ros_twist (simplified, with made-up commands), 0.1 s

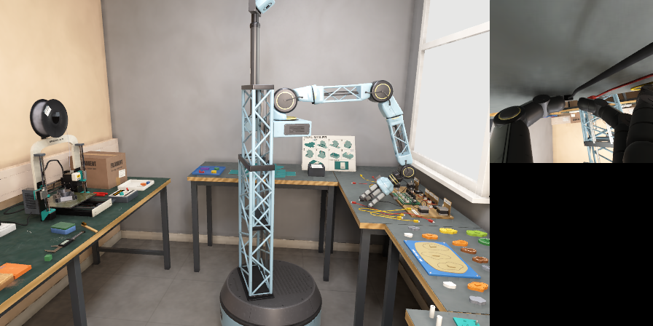R 529 -93 15, -67 31 -67, -54 -83 15, 20, tips 0 -23 158, 30 122 159, 0 20 160, -30 121 160. Base. Camera -506 -1774 635, 19 96 -21, 98 -19 0

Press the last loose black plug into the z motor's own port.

twist: {linear: {x: 0.000, y: 0.000, z: 0.064}, angular: {x: 0.00, y: 0.00, z: 0.00}}
gripper: {position: 0.020}
thumb: {thumb_x: 0.000, thumb_y: 0.000, thumb_z: 0.000}
index: {index_x: 0.000, index_y: 0.000, index_z: 0.000}
middle: {middle_x: 0.000, middle_y: 0.000, middle_z: 0.000}
ring: {ring_x: 0.000, ring_y: 0.000, ring_z: 0.000}
cmd_vel: {linear: {x: 0.000, y: 0.000}, angular: {z: 0.00}}
